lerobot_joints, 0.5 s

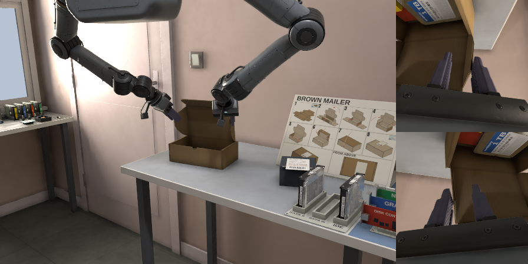R joints 42 48 -109 110 27 -45 59, 400 -130 980, 66 26 -70, -41 91 -5, 35. L joints 33 46 -99 109 25 -45 53, 400 114 979, 66 -26 -70, 42 91 5, 35. Torso joints 671. Base. Camera -906 -747 1307, 84 48 -25, 49 -87 -3
{"right_j1.pos": 41.6, "right_j2.pos": 47.5, "right_j3.pos": -109.4, "right_j4.pos": 109.7, "right_j5.pos": 27.0, "right_j6.pos": -45.4, "right_j7.pos": 59.1, "right_grip.pos": 37, "left_j1.pos": 32.9, "left_j2.pos": 46.3, "left_j3.pos": -98.6, "left_j4.pos": 109.1, "left_j5.pos": 25.2, "left_j6.pos": -45.4, "left_j7.pos": 53.0, "left_grip.pos": 38, "t1.pos": 671.3, "forward.pos": 0.0, "left.pos": 0.0, "turn_left.pos": 0.0}

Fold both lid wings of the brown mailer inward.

{"right_j1.pos": 41.0, "right_j2.pos": 45.7, "right_j3.pos": -109.4, "right_j4.pos": 109.0, "right_j5.pos": 27.9, "right_j6.pos": -46.3, "right_j7.pos": 58.5, "right_grip.pos": 9, "left_j1.pos": 32.5, "left_j2.pos": 44.7, "left_j3.pos": -98.8, "left_j4.pos": 108.4, "left_j5.pos": 26.1, "left_j6.pos": -46.2, "left_j7.pos": 52.2, "left_grip.pos": 9, "t1.pos": 671.8, "forward.pos": -0.1, "left.pos": 0.0, "turn_left.pos": 0.0}
